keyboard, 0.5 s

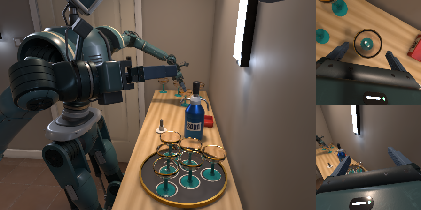R -13 108 436, 81 7 58, 57 -28 -77, 110. L 169 455 1458, 40 92 4, 9 1 -100, 110. Base. Camera 588, 0 37 93, 100 1 0

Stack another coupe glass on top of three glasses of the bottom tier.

L> d23 f44 w5 x8
